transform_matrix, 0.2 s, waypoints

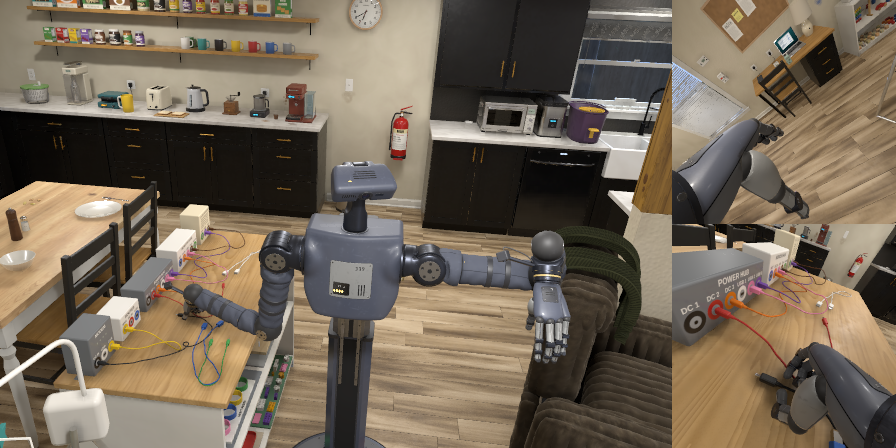R -183 -651 7, -1 -35 -94, -100 2 1, 8, tips 18 31 107, 18 63 108, 7 44 74, -10 40 66, -21 39 59. L 410 452 472, 0 0 -100, -100 0 0, 96, tips 15 12 123, 21 -106 124, 4 -106 125, -13 -107 122, -28 -104 102. Base. Camera 1430 78 1198, -90 -9 -42, -11 99 4
right matrix: -0.014 -1.000 -0.011 -0.183 -0.936 0.017 -0.351 -0.651 0.351 0.006 -0.936 0.007; gripper: 0.008; thumb: 0.018 0.031 0.107; index: 0.018 0.063 0.108; middle: 0.007 0.044 0.074; ring: -0.010 0.040 0.066; little: -0.021 0.039 0.059
left matrix: 0.000 -1.000 0.000 0.410 -1.000 0.000 0.000 0.452 0.000 0.000 -1.000 0.472; gripper: 0.096; thumb: 0.015 0.012 0.123; index: 0.021 -0.106 0.124; middle: 0.004 -0.106 0.125; ring: -0.013 -0.107 0.122; little: -0.028 -0.104 0.102
base: 0.000 0.000 0.000

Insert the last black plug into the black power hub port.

right matrix: -0.014 -1.000 -0.011 -0.183 -0.935 0.017 -0.353 -0.655 0.353 0.005 -0.936 -0.002; thumb: 0.018 0.030 0.106; index: 0.017 0.063 0.108; ring: -0.010 0.040 0.065
